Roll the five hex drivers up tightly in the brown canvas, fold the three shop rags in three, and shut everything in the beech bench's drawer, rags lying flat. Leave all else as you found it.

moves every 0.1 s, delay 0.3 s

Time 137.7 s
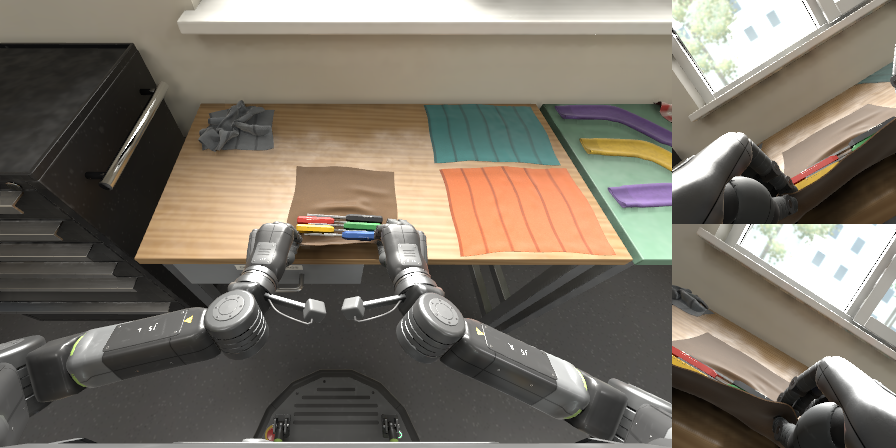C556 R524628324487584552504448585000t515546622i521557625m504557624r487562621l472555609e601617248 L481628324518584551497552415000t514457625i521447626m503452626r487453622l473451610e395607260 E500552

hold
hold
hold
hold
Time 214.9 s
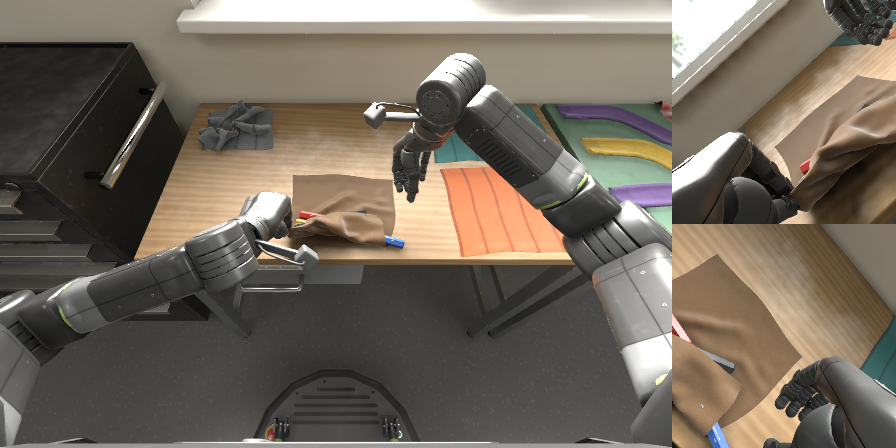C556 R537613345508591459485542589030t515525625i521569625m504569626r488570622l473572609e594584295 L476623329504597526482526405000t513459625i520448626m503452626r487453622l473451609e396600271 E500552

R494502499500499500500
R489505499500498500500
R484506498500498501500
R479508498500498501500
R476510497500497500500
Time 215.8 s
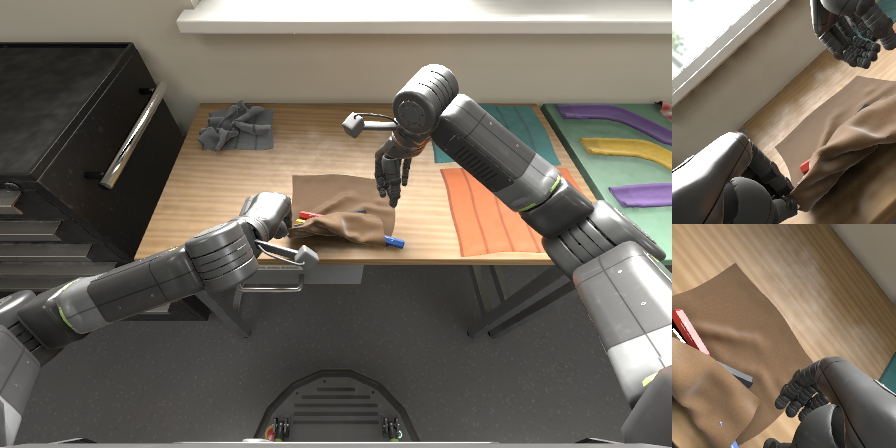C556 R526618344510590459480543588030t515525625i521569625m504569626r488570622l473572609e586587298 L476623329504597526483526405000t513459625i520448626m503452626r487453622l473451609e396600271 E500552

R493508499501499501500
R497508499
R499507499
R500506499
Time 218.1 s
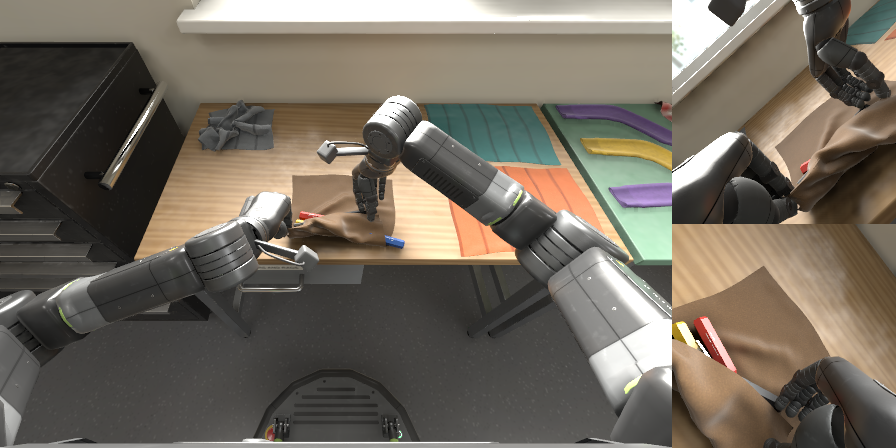C556 R518628344510591459477542588029t515525625i521568625m504569626r488570622l473572609e582591297 L476623329504597526483526405000t513459625i520448626m503452626r487453622l473451609e396600271 E500552

R501503499
R501499499i501505501
hold
Ri501506501
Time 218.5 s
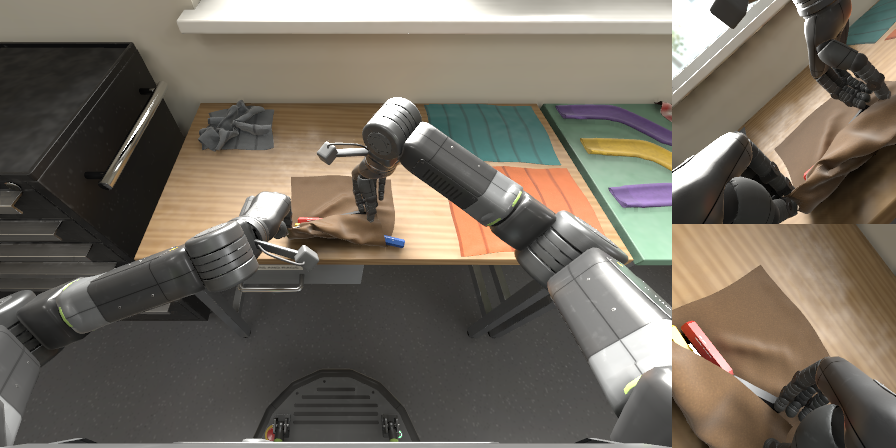C556 R518629344510591460477542588028t515525625i521566625m504569626r488570622l473572609e582591297 L476623329504597526483526405000t513459625i520448626m503452626r487453622l473451609e396600271 E500552

hold
hold
Ri500504501
hold
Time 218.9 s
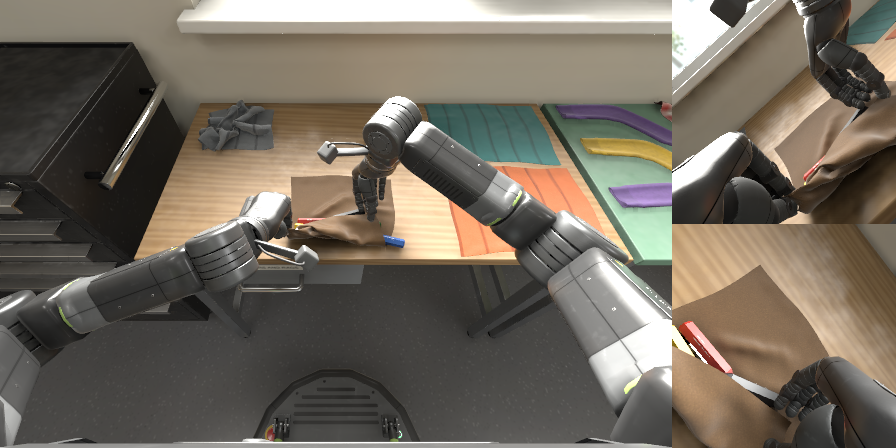C556 R518629344510591459477542588030t515525625i522569625m504569626r488570622l473572609e582591297 L476623329504597526482526405000t513459625i520448626m503452626r487453622l473451609e396600271 E500552

R500500499i499504501
hold
hold
Ri500504500
L500499499
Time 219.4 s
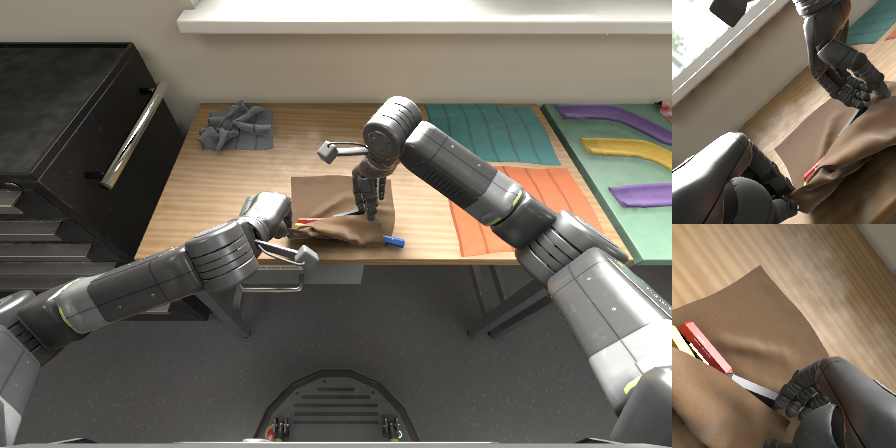C556 R518629344510591460477542588030t515525625i521569626m504569626r488570622l473572609e582591297 L476623329504597526482526405000t513459625i520448626m503452626r487453622l473451609e396600271 E500552

hold
L499499499
L498500498
L497500498
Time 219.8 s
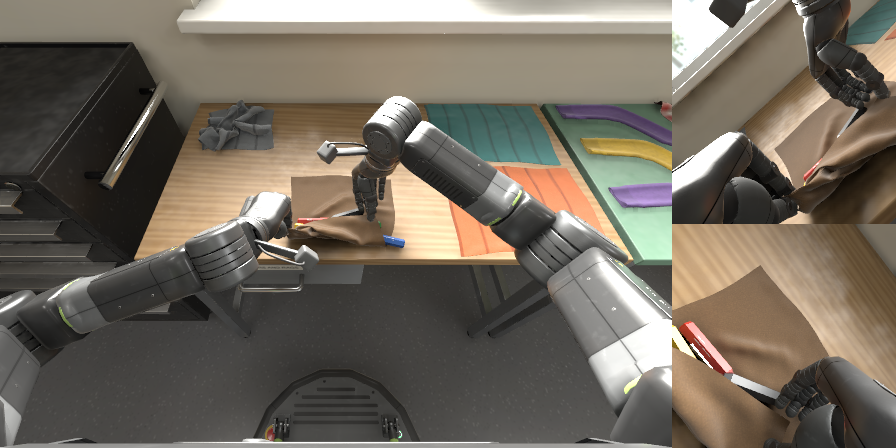C556 R518629344510591459477542588030t515525625i521570625m504569626r488570622l473572609e582591297 L476623329504597526482526405000t513459625i520448626m503452626r487453622l473451609e396600271 E500552

L497500498
Ri501503501 L497500498
L496501497
Ri500502501 L496500497
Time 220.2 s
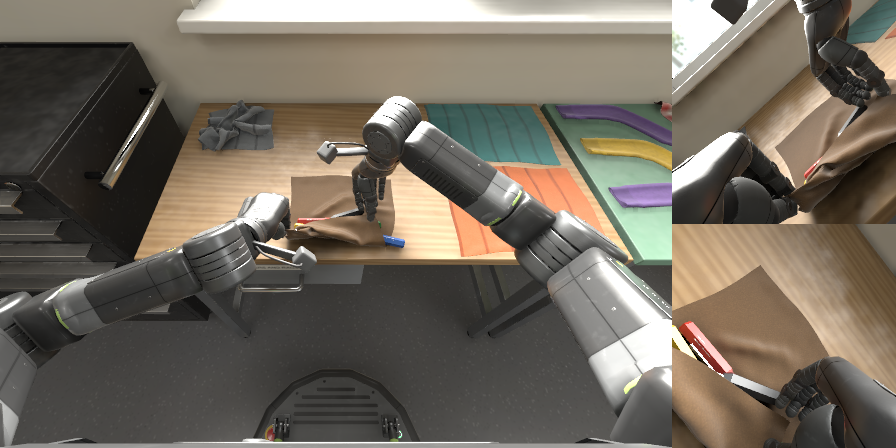C556 R518629344510591459477542588030t515525625i521570625m504569626r488570622l473572609e582591297 L475623328504597526483526405000t513459625i520448626m503452626r487453622l473451609e394600270 E500552

L496500498
L496500498
L496500498
L496500498
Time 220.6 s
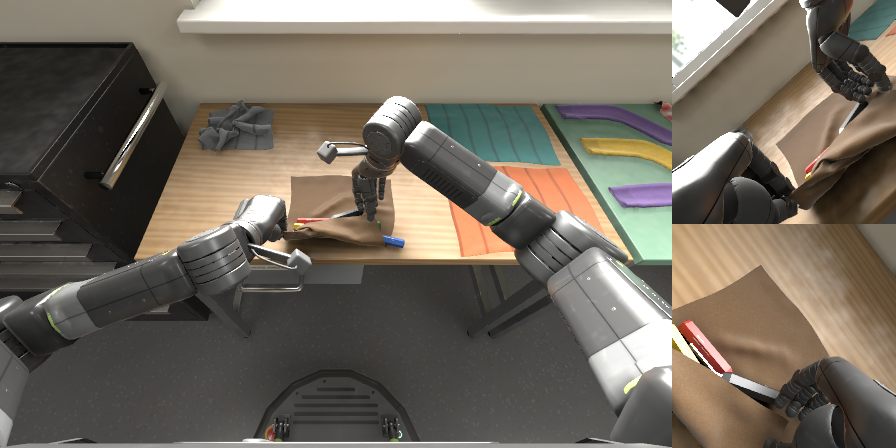C556 R518629344510591459477542588030t515525625i521570626m504569626r488570622l473572609e582591297 L474624328504597526483526405000t513459625i520448626m503452626r487453622l473451609e393599268 E500552

L497500497
L497500497
Ri500501500 L496501497
Ri500500499 L496501498
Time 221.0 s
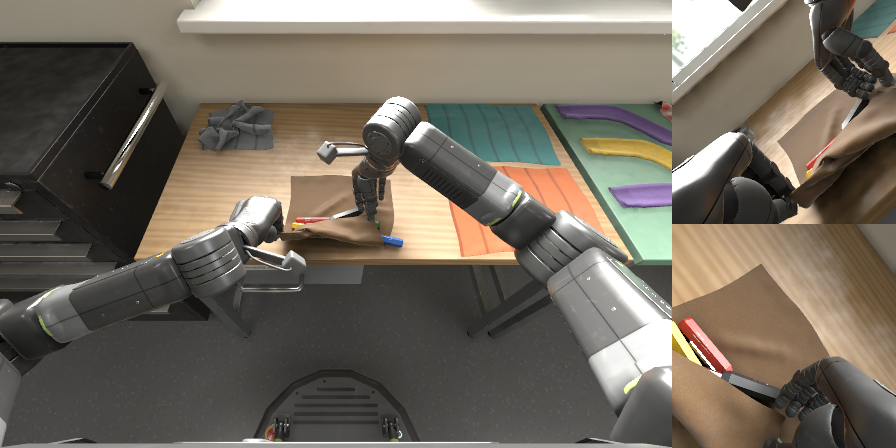C556 R518629344510591459477542588031t515525625i521570626m504569626r488570622l473572609e582591297 L472625327504597526483526405000t513459625i520448626m503452626r487453622l473451609e391598266 E500552

L496500498
Ri500498500 L496500498
L496500497
Ri500499500 L496500497
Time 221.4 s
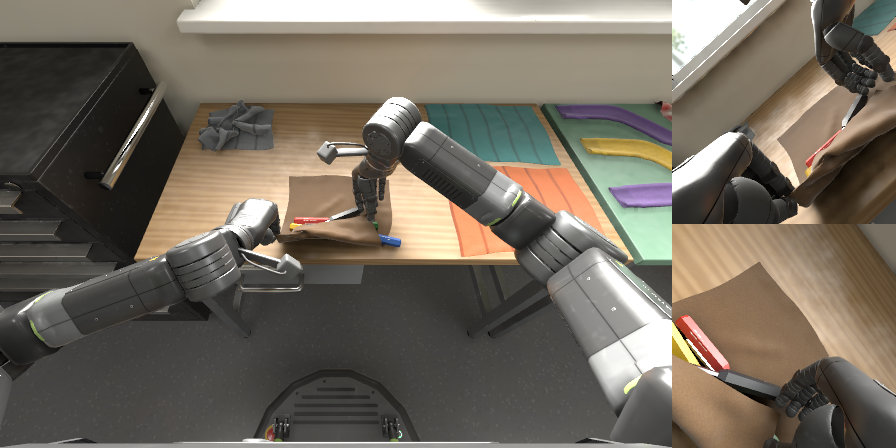C556 R518629344510591459477542588031t515525625i521571625m504569626r488570622l473572609e582591297 L470625327504597526483526405000t513459625i520448626m503452626r487453622l473451609e389598265 E500552

L496500497
L497501498
L497501498
L497500498
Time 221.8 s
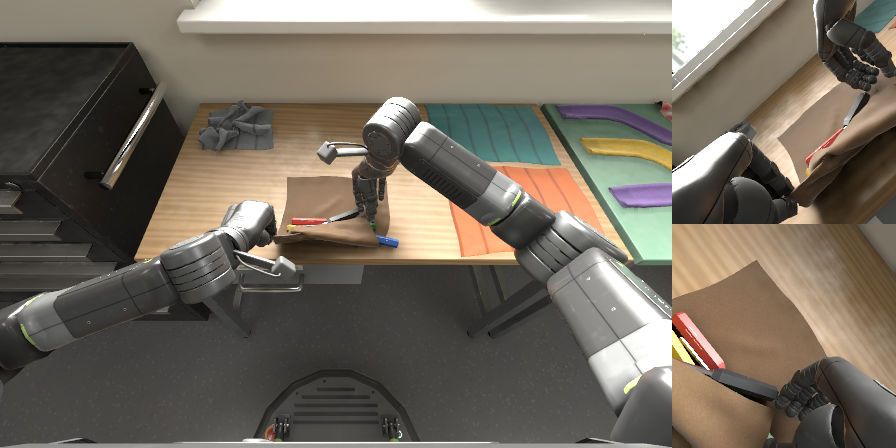C556 R518629344510591459477542588030t515525625i521569626m504569626r488570622l473572609e582591297 L469626326504597526482526405000t513459625i520448626m503452626r487453622l473451609e388597264 E500552

L497500497
L498500498
L498499498
hold
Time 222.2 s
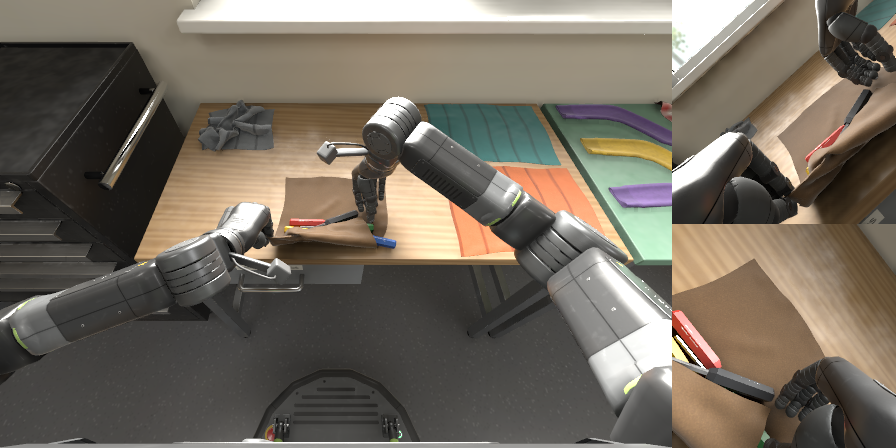C556 R518629344510591459477542588030t515525625i521569625m504569626r488570622l473572609e582591297 L467626325504597526482526405000t513459625i520448626m503452626r487453622l473451609e386596262 E500552

hold
hold
hold
hold
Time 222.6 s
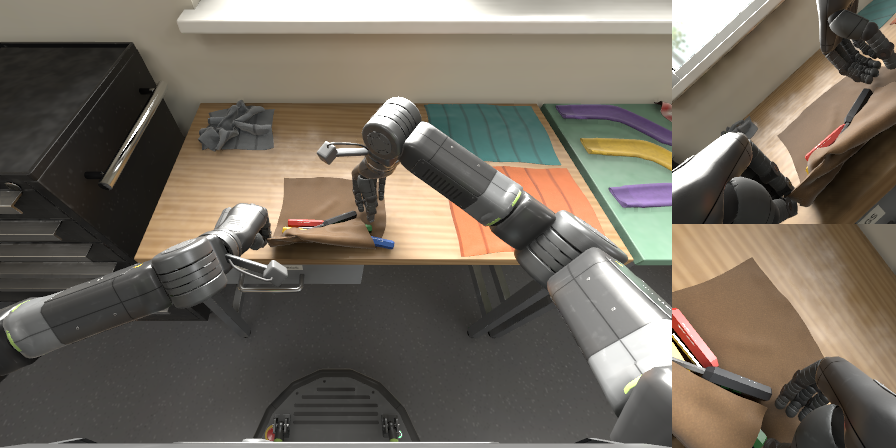C556 R518629344510591459477542588030t515525625i521569625m504569626r488570622l473572609e582591297 L466627325504597526483526405000t513459625i520448626m503452626r487453622l473451609e386596261 E500552

R501497500
R501496501
R500494503
R498493504
R495493507503499500500
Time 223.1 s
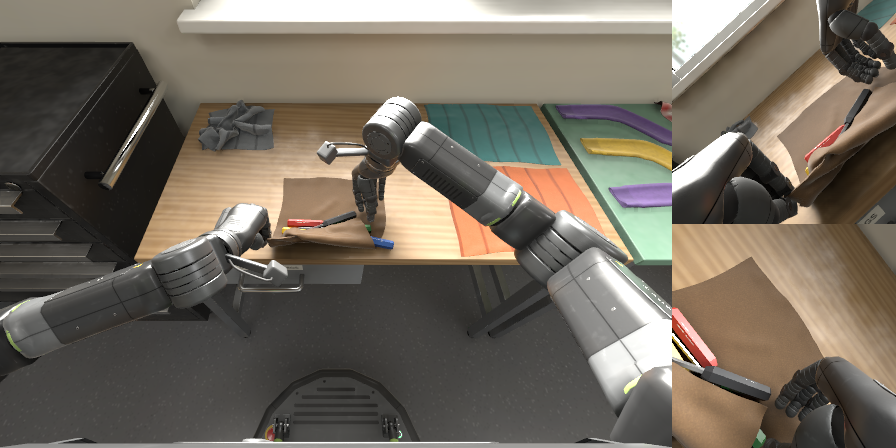C556 R518628344510591459477542588030t515525625i521569625m504569626r488570622l473572609e582591297 L466627325504597526483526405000t513459625i520448626m503452626r487453622l473451609e386596261 E500552

R491496510505498501500
R486500512507497502500
R483503513509497503500
R480505514510497503500
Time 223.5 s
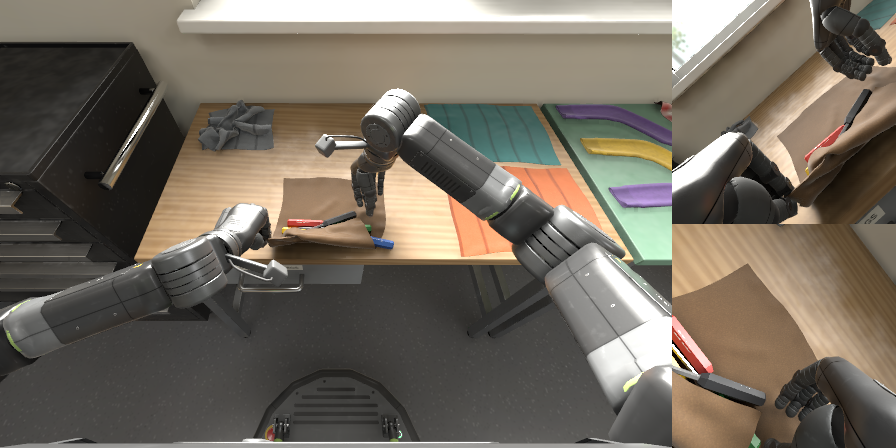C556 R517626346510591461476541588030t515525625i521569625m504569626r488570622l473572609e580590298 L466627325504597526483526405000t513459625i520448626m503452626r487453622l473451609e386596261 E500552

R480506514510497503500
R482507512509497503500
R487507510507497502500
R491506506505498502500 L501499499
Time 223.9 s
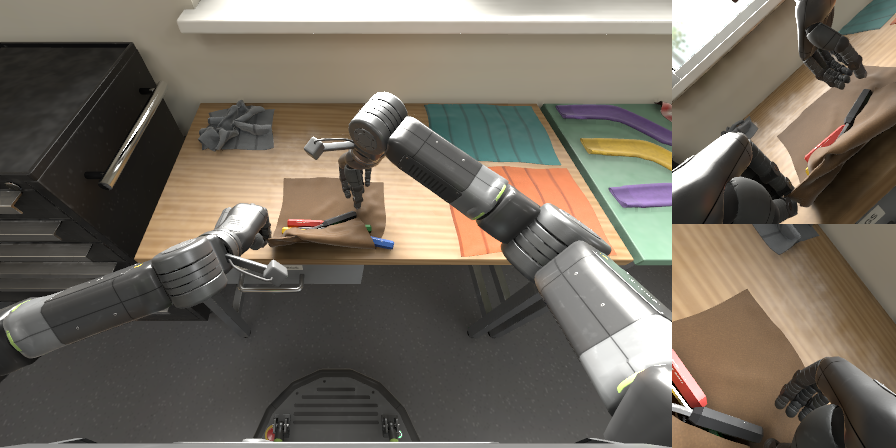C556 R509628354509596474471528591030t515525625i521569625m504569626r488570622l473572609e575591299 L466627325504597526483526405000t513459625i520448626m503452626r487453622l473451609e386596261 E500552

R495505503
R499505501502500501500
R501504500
R501503499
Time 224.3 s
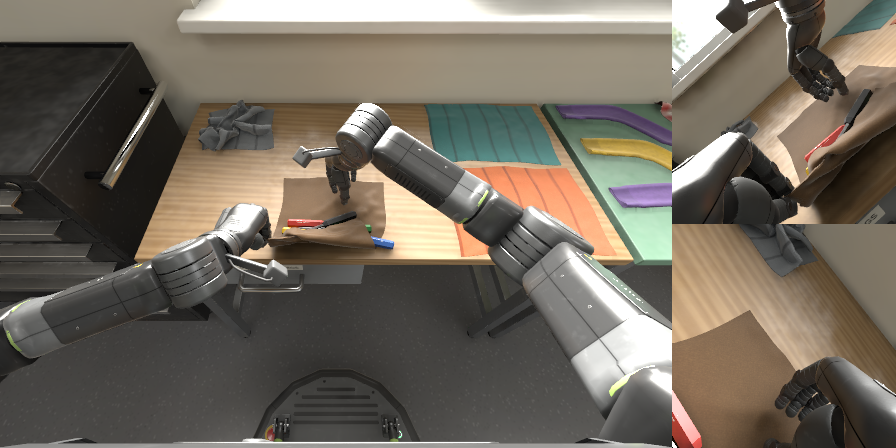C556 R503632358506598482467519592030t515525625i521569625m504569626r488570622l473572609e572592299 L466627325504597526483526405000t513459625i520448626m503452626r487453622l473451609e386596261 E500552

R501502499
hold
hold
hold
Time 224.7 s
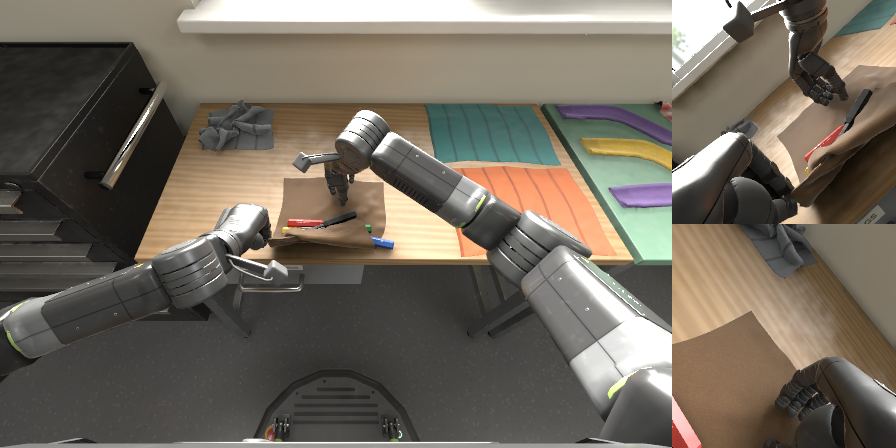C556 R503633358506598484467517593030t515525625i521569625m504569626r488570622l473572609e572593298 L466627325504597526483526405000t513459625i520448626m503452626r487453622l473451609e386596261 E500552

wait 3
R501498499
hold
hold
R501499499
hold
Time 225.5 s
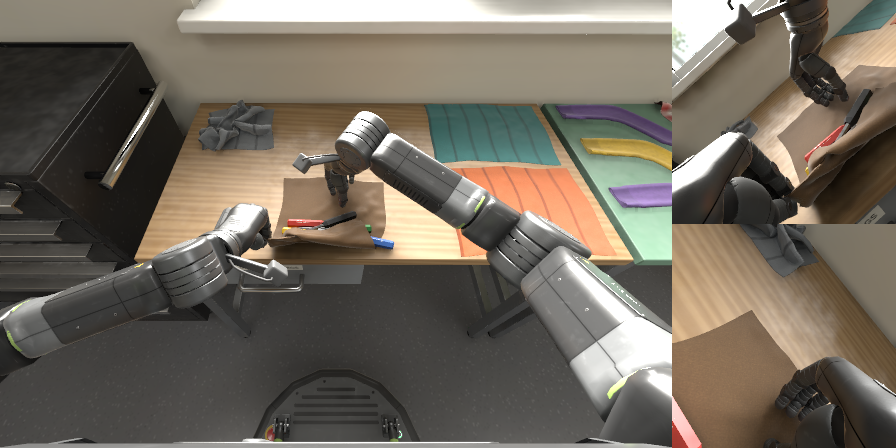C556 R503634358506598484467517593030t515525625i521569625m504569626r488570622l473572609e572593298 L466627325504597526483526405000t513459625i520448626m503452626r487453622l473451609e386596261 E500552

R501500499
R501501498
R501501498
R501501499
R501501499
hold
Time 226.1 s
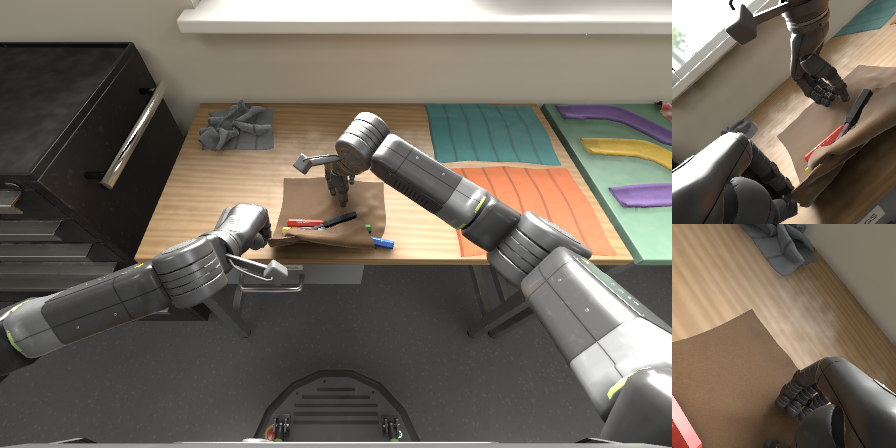C556 R503634358506598484467518593030t515525625i521569625m504569626r488570622l473572609e573593298 L466627325504597526483526405000t513459625i520448626m503452626r487453622l473451609e386596261 E500552

R501501498
hold
Rm500501499
hold
R501501499
R501501500m500500501
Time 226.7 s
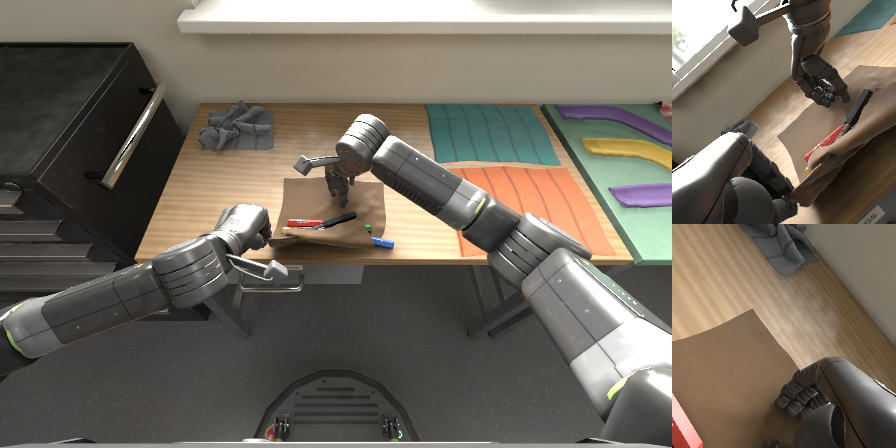C556 R503635358506599484466517593030t515525625i521569625m504569625r488570622l473572609e573594298 L466627325504597526483526405000t513459625i520448626m503452626r487453622l473451609e386596261 E500552

R501501501 L501500500
R502500502 L501501500
R502500504i500502501 L501502499
R502500507 L501502499
R502500508i501503501 L501503500
R502501508 L501503500
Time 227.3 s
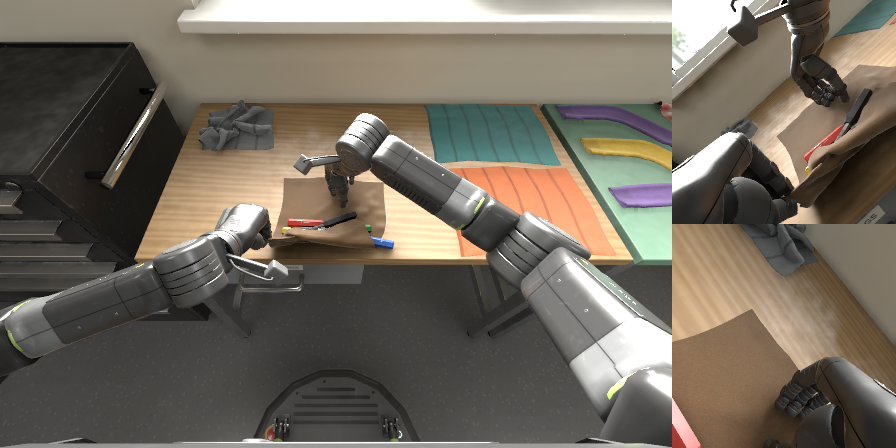C556 R503635359506599484466517593029t515525625i521568625m504568625r488570622l473572609e572594298 L466627325504597526483526405000t513459625i520448626m503452626r487453622l473451609e386596261 E500552

R502501508i500505501m500502500 L501503500
R502500509 L501503500
R502500509i500506501 L501504500
R502501509i500506501 L501504500
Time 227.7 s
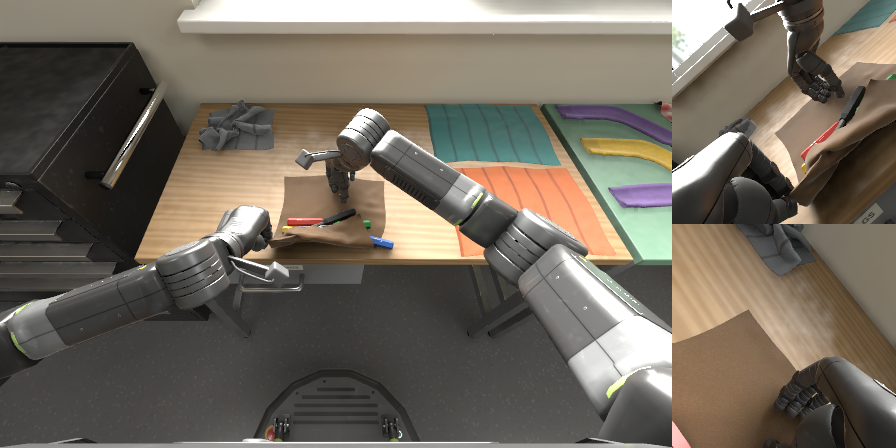C556 R504635362506598484466517593028t515525625i522566625m504568625r488570622l473572609e571592299 L466629325504597526483526405000t513459625i520448626m503452626r487453622l473451609e386597261 E500552

R502501508i500506501 L502503500
R502501508i500507501 L502503500
R502501509m501501501 L501503500
R502501509i500507501 L501503501
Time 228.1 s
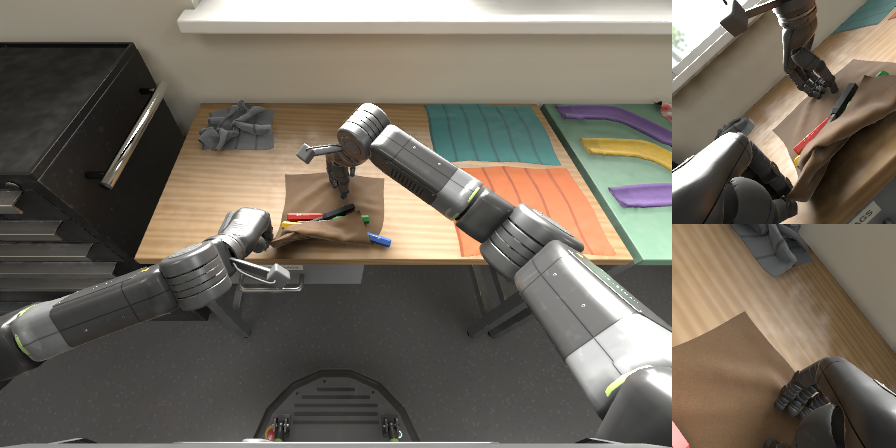C556 R504635366506598484466517593029t515525625i521567625m504569625r488570622l473572609e569591300 L466631326504597526483526405000t513459625i520448626m503452626r487453622l473451609e387597260 E500552

R503501509i500508501 L501502502
R503501509 L502502503
R503501509 L502501505
R503501509 L502501507
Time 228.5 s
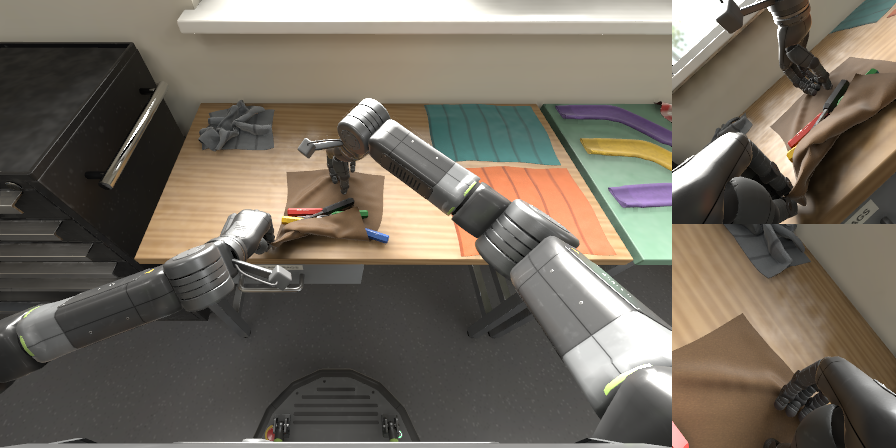C556 R504635370506598484466517593029t515525625i521568625m505569625r488570622l473572609e567590302 L467633326504597526483526405000t513459625i520448626m503452626r487453622l473451609e387598260 E500552

R503501509m499502500 L502500508
R503501509 L503500508e502499507
R504501509 L503500507
R504501508 L502500506
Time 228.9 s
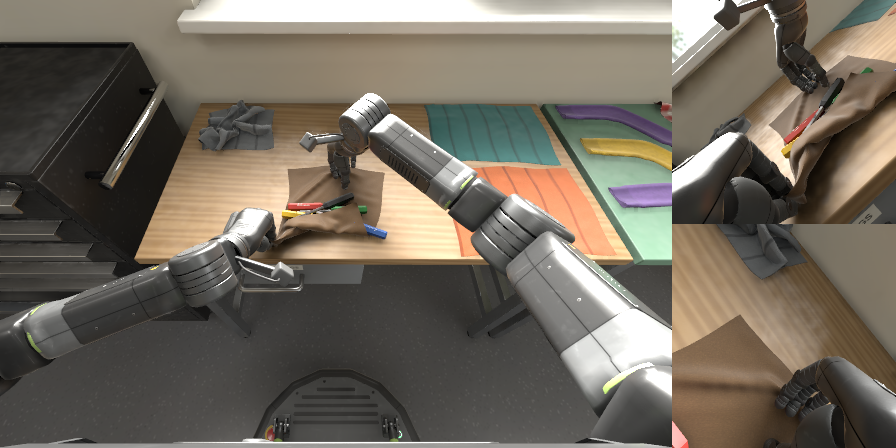C556 R505635373506598484466517593030t515525625i521569625m505569626r488570622l473572609e566588302 L467633328504597526483526405000t513459625i520448626m503452626r487453622l473451609e388599261 E500552

R503501506 L502500505
R502501504m499500500 L502500504
R502501503m499500500
Rm501500500 L501499501
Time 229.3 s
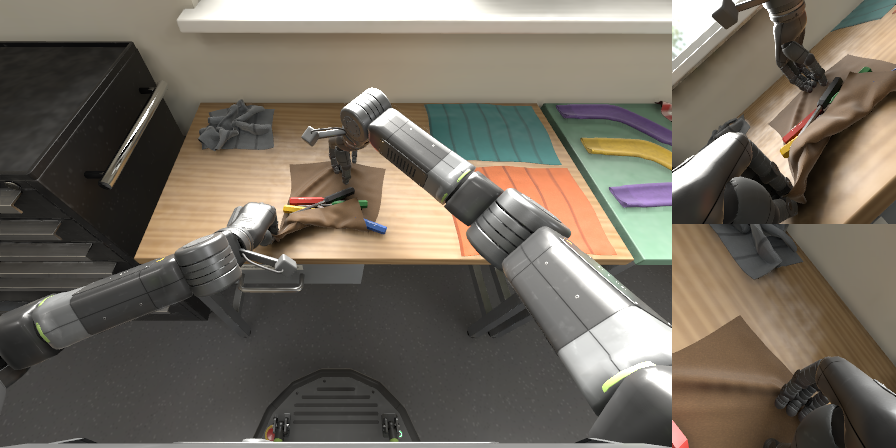C556 R505634377506599484466517593031t515525625i521569625m504570625r488570622l473572609e563586303 L468634332504597526483526405000t513459625i520448626m503452626r487453622l473451609e389598264 E500552

R502501501m501500500 L501499500
hold
hold
Rm500499500
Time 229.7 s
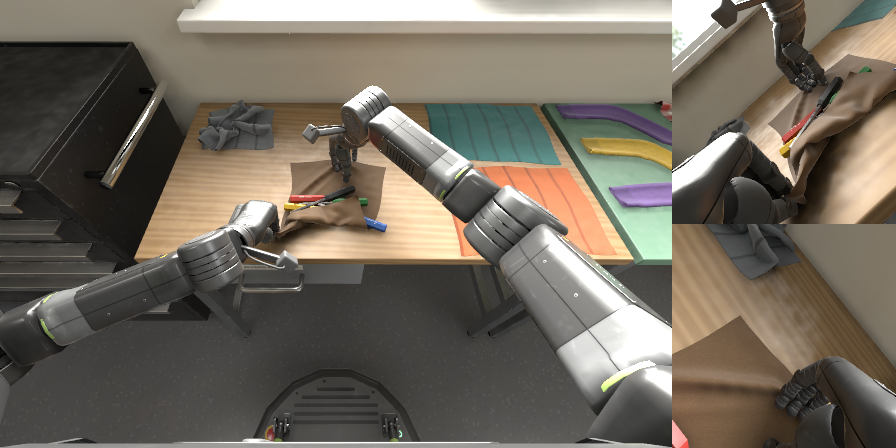C556 R505634378506599484466517593030t515525625i521569625m504570625r488570622l473572609e563586304 L468634333504597526483526405000t513459625i520448626m503452626r487453622l473451609e390599264 E500552

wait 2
R502499500i499506501
R502496500
R502492500
R501488499
R502484497500501500500i501497500
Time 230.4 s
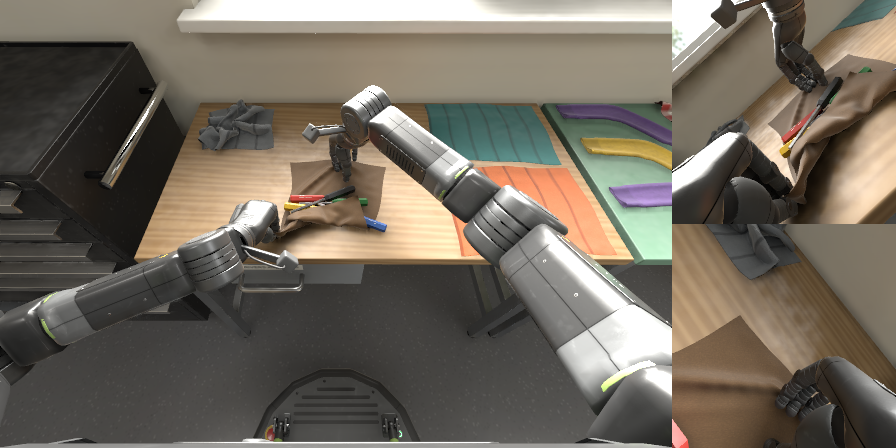C556 R506634378506598484466517593031t515525625i520572626m504569625r488570622l473572609e563586304 L468634333504597526483526405000t513459625i520448626m503452626r487453622l473451609e390599264 E500552

R504483494499501499500i501495499
R506483490498502499500
R508485486497503499500i500497499
R512485482496504499500i500499500
